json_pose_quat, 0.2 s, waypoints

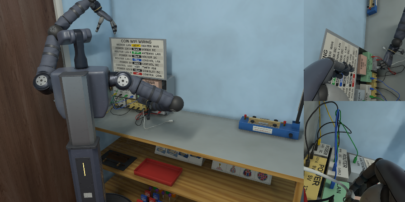R 517 -324 919, 97 -13 -22, 20 93 31, 2, tips 15 34 124, 17 59 126, 7 45 63, -10 42 56, -22 42 51. L 423 -93 1450, 15 16 -97, -13 98 15, 96, tips 15 12 123, 21 -106 124, 4 -106 125, -13 -107 122, -28 -104 102. Base. Camera -1350 -373 1599, 94 -1 -35, -2 -100 -3
{"right": {"position": [0.517, -0.324, 0.919], "rotation": [0.624, 0.178, 0.759, 0.059], "gripper": 0.002, "thumb": [0.015, 0.034, 0.124], "index": [0.017, 0.059, 0.126], "middle": [0.007, 0.045, 0.063], "ring": [-0.010, 0.042, 0.056], "little": [-0.022, 0.042, 0.051]}, "left": {"position": [0.423, -0.093, 1.450], "rotation": [0.082, -0.057, 0.992, 0.078], "gripper": 0.096, "thumb": [0.015, 0.012, 0.123], "index": [0.021, -0.106, 0.124], "middle": [0.004, -0.106, 0.125], "ring": [-0.013, -0.107, 0.122], "little": [-0.028, -0.104, 0.102]}, "base": [0.000, 0.000, 0.000]}

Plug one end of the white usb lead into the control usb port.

{"right": {"position": [0.528, -0.334, 0.920], "rotation": [0.604, 0.218, 0.766, 0.016], "gripper": 0.000, "thumb": [0.018, 0.061, 0.112], "index": [0.021, 0.031, 0.113], "little": [-0.022, 0.042, 0.050]}}
